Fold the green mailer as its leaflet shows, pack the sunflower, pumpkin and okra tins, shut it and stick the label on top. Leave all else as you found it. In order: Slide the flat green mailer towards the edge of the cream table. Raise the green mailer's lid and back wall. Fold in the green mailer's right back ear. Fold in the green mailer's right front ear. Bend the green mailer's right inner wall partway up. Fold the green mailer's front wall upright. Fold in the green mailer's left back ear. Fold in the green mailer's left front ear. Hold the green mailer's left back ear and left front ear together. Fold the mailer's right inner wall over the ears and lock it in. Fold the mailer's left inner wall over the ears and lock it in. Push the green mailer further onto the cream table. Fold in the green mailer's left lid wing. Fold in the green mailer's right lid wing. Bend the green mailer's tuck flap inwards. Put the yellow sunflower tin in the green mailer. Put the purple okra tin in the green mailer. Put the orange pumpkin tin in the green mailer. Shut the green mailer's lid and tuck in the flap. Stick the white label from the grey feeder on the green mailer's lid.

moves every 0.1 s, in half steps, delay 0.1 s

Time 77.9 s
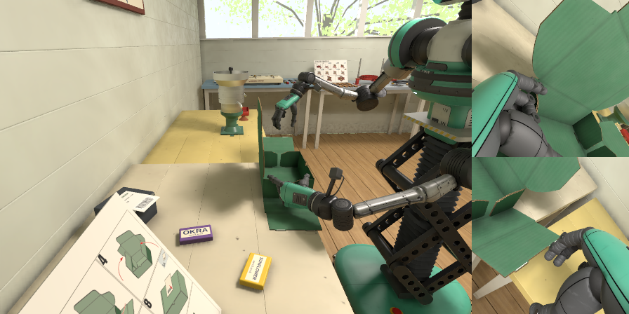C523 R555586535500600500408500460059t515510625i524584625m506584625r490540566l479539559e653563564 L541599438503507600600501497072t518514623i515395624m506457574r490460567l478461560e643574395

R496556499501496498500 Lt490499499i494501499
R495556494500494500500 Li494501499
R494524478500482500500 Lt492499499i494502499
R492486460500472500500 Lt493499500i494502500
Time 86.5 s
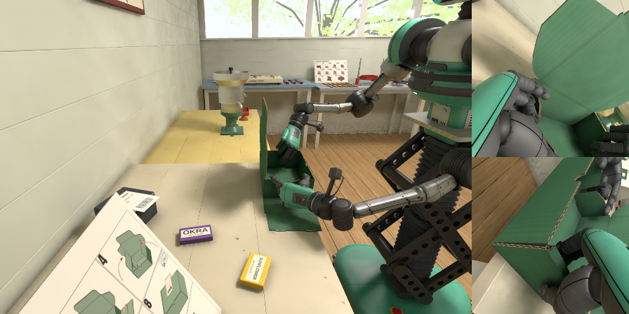C523 R544608492448584511494510401004t514537622i522557623m507555624r490543556l478542551e640567550 L541600438504507600600500496061t518507623i515404626m506457574r490460567l478461560e643574395

R501504498481500499500t506528487m498485492
R501504498481500499500
R501504498480500500500m497484490 Li496500499
R501504498480500500500
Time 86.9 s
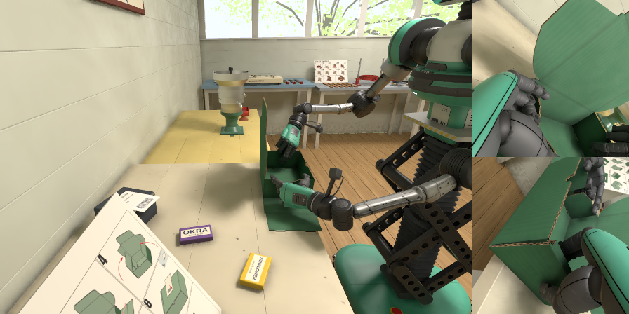C523 R544607492447585501494497400004t514538622i522557623m510556624r490543556l478542551e643568552 L541600438504507600600500496061t518507623i515404626m506457574r490460567l478461560e643574395

R500504500480500500500
R497502500480500500500
R496500499477500501500
R496500499476500502500
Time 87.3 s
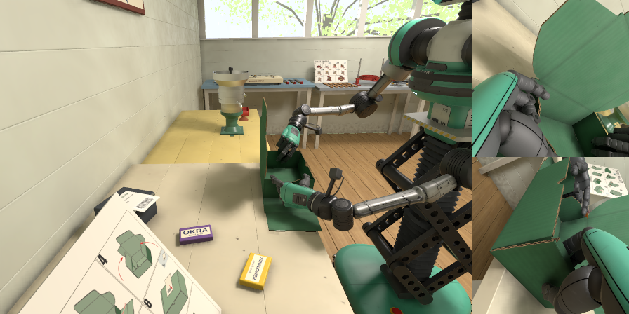C523 R545608493447584489495484401004t511539622i522557623m501557625r490543556l478542551e646568552 L541600438504507600600500496061t518507623i515404626m506457574r490460567l478461560e643574395

R496500502474502501500
R496500502474502501500 Li496501500
R494500501476502502500t511526488i500495498m504481489
hold
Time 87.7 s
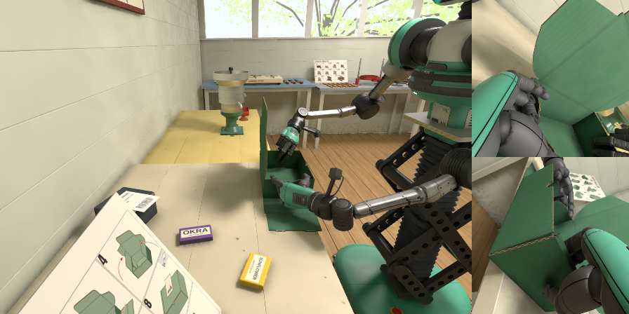C523 R545608493446581475495468406004t510539621i522556623m501558625r490543556l478542551e648570551 L541600438504507600600500496061t518507623i515404626m506457574r490460567l478461560e643574395

hold
R498500496497500500500m501478486
hold
hold
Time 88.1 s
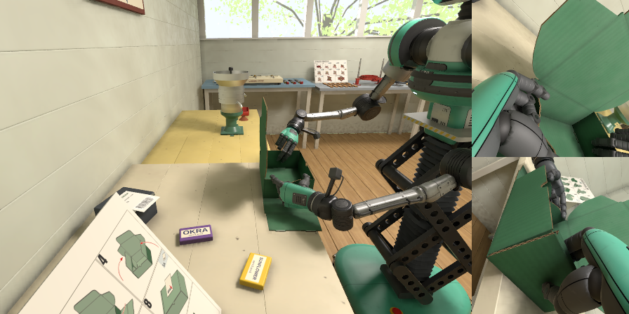C523 R544608493446579471495462408003t511540621i523557623m505559626r490543556l478542551e649571550 L541600438504507600600500496062t518507623i515404626m506457574r490460567l478461560e643574395

hold
Rt511524489 Li497500500
hold
Li496500499
hold
Rt512525489m499477485 Li496499499
hold
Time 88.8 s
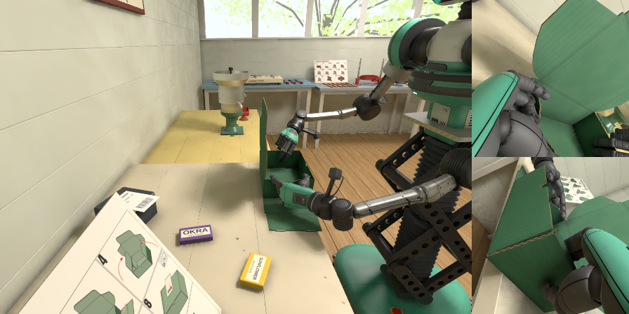C523 R544608493445578471495462408003t512540622i523557623m505559626r490543556l478542551e649571550 L541600438504507600600500496062t518507623i516404626m506457574r490460567l478461560e643574395

hold
hold
Rt511524488m497476484
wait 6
R500506493511500495500t512522490i499496499m498480487
R500510493525498493500t512519492i499498499m498481487
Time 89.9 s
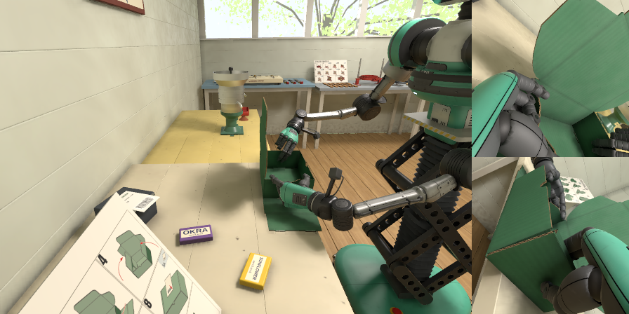C523 R544608493445578471495462408003t513540622i523557623m507559626r490543556l478542551e649571550 L541600438504507600600500496062t518507623i516403626m506457574r490460567l478461560e643574395

R500514493527498493500t512516494i499499500m498482489
R502520494525498493500t511514495m497483490
R505524494520498492500t510513496i500499500m496484491
R504528495516498492500t510513496i500499500
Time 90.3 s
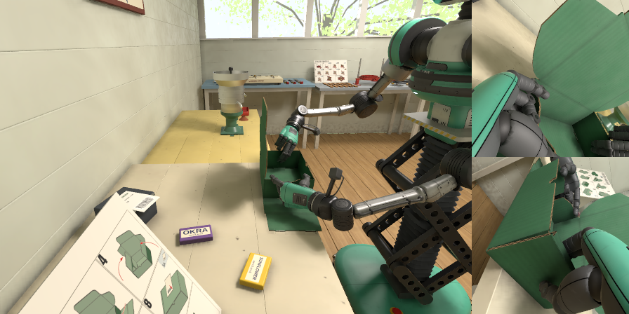C523 R544608493448584484495479402004t515539622i522558624m507558624r490543556l478542551e645568552 L541600438504507600600500496062t518507623i516403626m506457574r490460567l478461560e643574395

R502532497513500492500t510514495i500501500m503486493
R501536498510500493500t502516494i500497499m503491497 Li496500499
R501540498510500493500t501515494
R504542498510500490500
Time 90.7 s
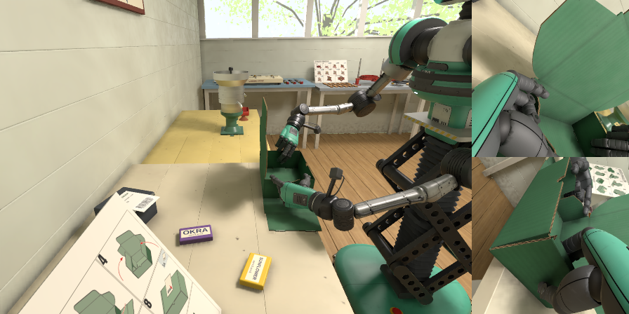C523 R544608493449586491495487401005t516538623i523558624m506558624r490543554l478542551e643567552 L542600438504507600600500496062t518507623i515402625m506457574r490460567l478461560e643574395

Lt488500499i496501500
R503544500 Li496502500
Li496503500
Li497503500
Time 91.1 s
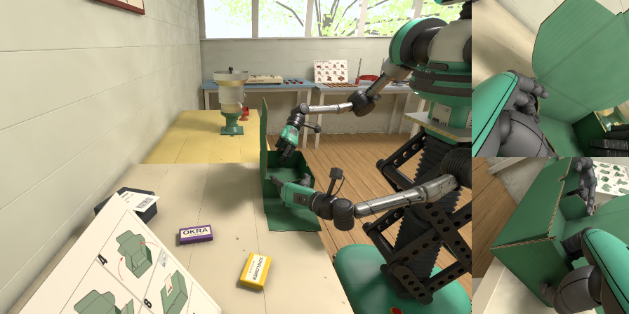C523 R544608493450586494495490401005t515538623i523558624m506558625r490543554l478542551e642567552 L542599438504507600600500496063t518507623i515402625m506457574r490460567l478461560e643574395

Li497503500
hold
Lt489499499i497503500
Li497504501
hold
R503542500t502512495i500498499m499492497 Li498504501
R503540500t502511496i500499499m499493497
hold
R503538500t502510497 Lt490500499
Ri500499500m500494498 Li498503500
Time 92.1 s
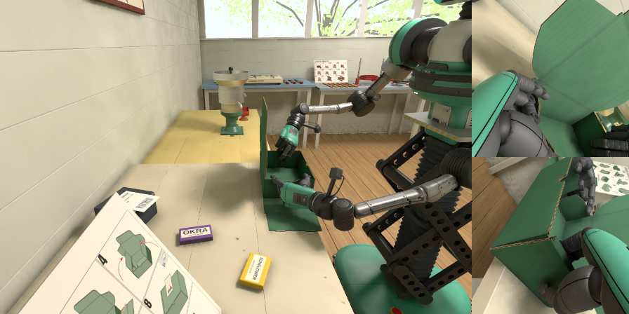C523 R544608493450587494495490401005t515538623i523558623m506558625r490543554l478542551e642567552 L542599438503507600600499497061t518507623i515404626m506457574r490460567l478461560e643574395

Rt502509497
Li498502500
Ri499500500
hold
R503536500 Li497502500
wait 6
R503538500
R503540500
R503542500
R503544500
R503546500
hold
hold
hold
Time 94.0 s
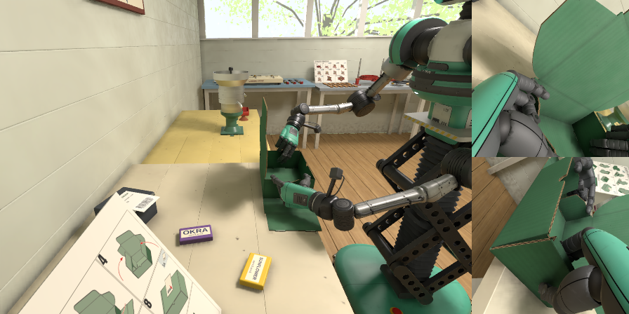C523 R544608493450586494495490401006t515538623i522559624m506558625r490543554l478542551e642567552 L542600438504507600600500496061t518507623i516404626m506457574r490460567l478461560e643574395

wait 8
R502540497515498493500
R501532496527498497500t501508498m500495498
R502524494531500498500t501507498 Li497503500
R499516494530500499500i501500500
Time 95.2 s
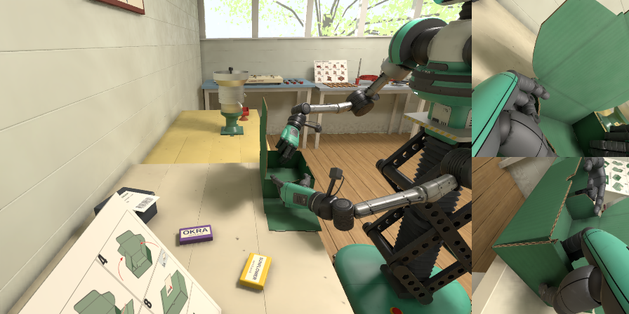C523 R544609492449586503495501400006t514537623i522559624m506557624r490543554l478542551e641566552 L542600438504507600600499496062t518507623i516404626m506457574r490460567l478461560e643574395

R499508494529500501500
R498500496528500503500m500497499
R498498496519500501500t502507498
Rt502508498i499499500m500496499
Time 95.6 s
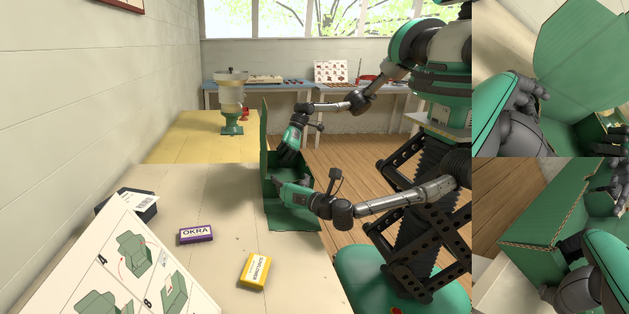C523 R544609492448583520495520402007t515537623i523559624m506557624r490543556l478542551e638566551 L541600438503507600600500497061t518508623i516406626m506457574r490460567l478461560e643574395

Rt500505499i499500500m500497499
hold
Ri500499500
Rt500506498
Rt500503499i501501501m500498500r500500501l501499501
R500502500t500504498
Rt500506498i500499500m499497499
R500502500t499503499i500500499m499498499r500500501l500500501 Lt489499500
Rm500497499r500499502 Li496500500
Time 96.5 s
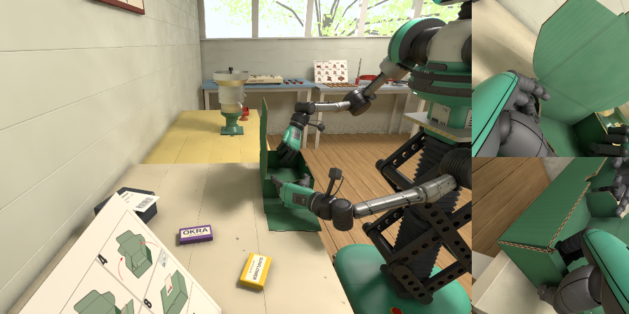C523 R544608492448583521495521402008t515536623i523561625m507557625r490543557l478541552e637565550 L541600438504507600600500497061t518508623i516406626m506457574r490460567l478461560e643574395

Rt500504499l500499501
Rl501499501
Ri500500501
Lt489499499i496500499
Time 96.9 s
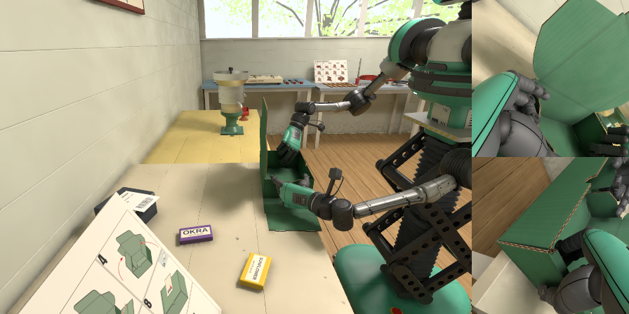C523 R544608492448583521495521402008t515536624i523561624m507557625r490542559l478540553e637565550 L541600438503507600600500497061t518507624i516404626m506457574r490460567l478461560e643574395

Ri500499500r500500501l500500501
Rt500509497i500497499m499495498 Lt488499499i496499499
Rt501514495i499494498m499492496r500501499l500501499
Rt501515494r500501498
Rt502519493i499493498m499490495r500501497l500501498
Rt502522491i499492497m499488495
Rl500500499 Lt488499499
Rl500500499
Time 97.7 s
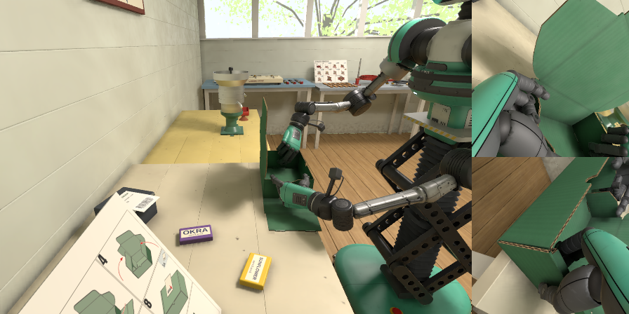C523 R544608492448583521495521402005t515538623i523559624m506556625r490543557l478542552e637565551 L541600438504507600600500496061t518507624i516404626m506457574r490460567l478461560e643574395

Rm500488494
Li496499499
Lt487499499
hold
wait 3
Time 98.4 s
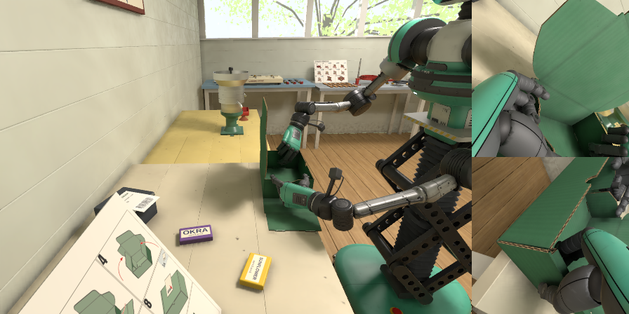C523 R544608492448583521495521402005t515538623i523558624m507556625r490543556l478542551e637565551 L541600438504507600600500496061t517506624i516404626m506457574r490460567l478461560e643574395

R498502499498500499500 Lt487500498
R497502500493500500500 Li496500499
R499500502486500499500 Lt487499499i496500500
R499500502483500500500
R499500502482500502500 Li496500500
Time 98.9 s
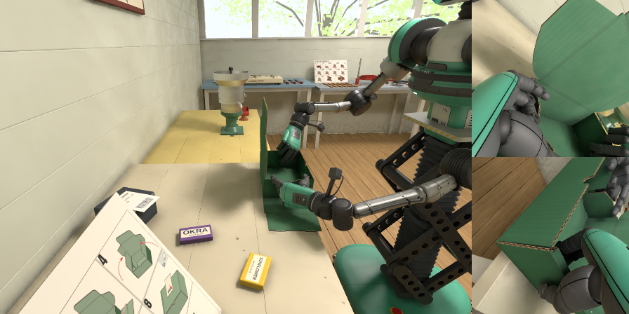C523 R545608492448584516495516401005t515538623i523558624m507556625r490543556l478542551e638566551 L541600438504507600600499496060t517506624i515405626m506457574r490460567l478461560e643574395

R497500500482500502500t501524490m498487494r499501499
R497500500480500500500t501522490i499494498 Lt487500498i496500499
R497500500480500500500t502523490m499486493 Li496499499
R497500500480502500500t503526488i499492497m500484491
